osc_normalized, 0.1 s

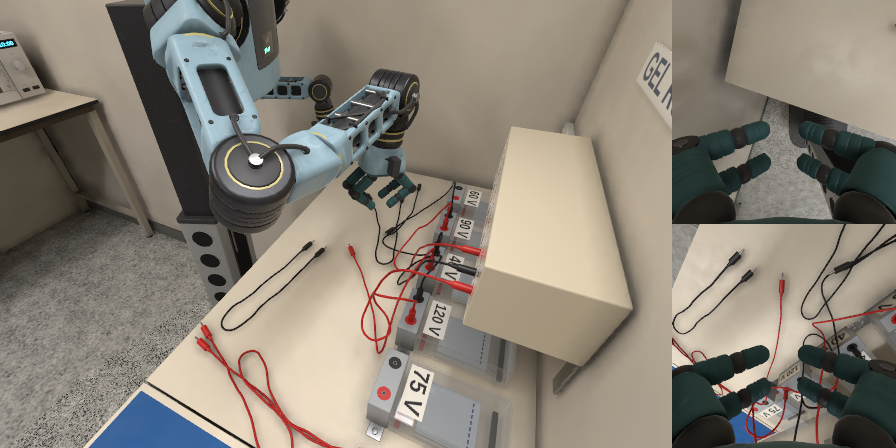R 350 -218 184, -7 -9 -99, 92 38 -10, 24, tips 19 -20 109, 19 20 109, -19 21 109, -19 -20 109. L 225 246 57, 14 -1 -99, -6 -100 0, 24, tips 19 20 109, 19 -20 109, -19 -20 109, -19 20 109. Base. Camera 312 -768 580, -6 78 -63, 100 7 -2

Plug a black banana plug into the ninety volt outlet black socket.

[-0.043, 0.122, -0.052, -0.001, -0.025, -0.195, 0.58, 0.000, 0.000, 0.000, 0.000, 0.000, 0.000, 0.000, 0.000, 0.000, 0.000, 0.000, 0.000, 0.000, 0.000, 0.000, 0.000, 0.000, 0.000, 0.57, 0.000, 0.000, 0.000, 0.000, 0.000, 0.000, 0.000, 0.000, 0.000, 0.000, 0.000, 0.000, 0.000, 0.000, 0.000]
